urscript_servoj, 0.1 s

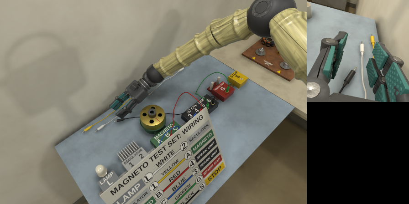R joints 101 31 33 77 40 -47 48, 880 -125 872, 16 91 -39, 98 -17 -1, 44. Torso joints 689. Camera 371 102 1626, 45 -38 -81, -71 -70 -7
servoj([1.7659, 0.5402, 0.5682, 1.3475, 0.6918, -0.8201, 0.8448])
rq_move(155)
set_torso([0.689])

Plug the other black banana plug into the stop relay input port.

servoj([1.7294, 0.5514, 0.5907, 1.3441, 0.7083, -0.8061, 0.8057])
